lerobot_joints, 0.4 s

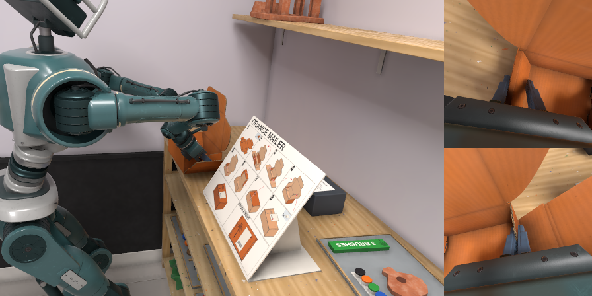R joints 90 10 -119 96 39 -76 116, 539 -32 854, 71 -13 -69, -18 -98 0, 3. L joints 72 43 -84 98 54 -66 52, 560 175 863, 46 -8 -88, -16 -99 0, 34. Torso joints 375. Base. Camera -115 -1083 1408, 51 77 -37, 85 -53 8
{"right_j1.pos": 89.9, "right_j2.pos": 10.3, "right_j3.pos": -118.5, "right_j4.pos": 96.4, "right_j5.pos": 38.6, "right_j6.pos": -75.8, "right_j7.pos": 115.9, "right_grip.pos": 2, "left_j1.pos": 71.6, "left_j2.pos": 42.7, "left_j3.pos": -84.2, "left_j4.pos": 98.0, "left_j5.pos": 54.3, "left_j6.pos": -66.5, "left_j7.pos": 51.6, "left_grip.pos": 31, "t1.pos": 375.1, "forward.pos": 0.0, "left.pos": 0.0, "turn_left.pos": 0.0}

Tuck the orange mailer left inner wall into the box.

{"right_j1.pos": 88.9, "right_j2.pos": 10.1, "right_j3.pos": -119.4, "right_j4.pos": 95.9, "right_j5.pos": 37.3, "right_j6.pos": -75.2, "right_j7.pos": 116.7, "right_grip.pos": 5, "left_j1.pos": 67.3, "left_j2.pos": 44.2, "left_j3.pos": -85.0, "left_j4.pos": 99.1, "left_j5.pos": 43.5, "left_j6.pos": -59.3, "left_j7.pos": 56.1, "left_grip.pos": 18, "t1.pos": 374.2, "forward.pos": 0.0, "left.pos": 0.0, "turn_left.pos": 0.0}
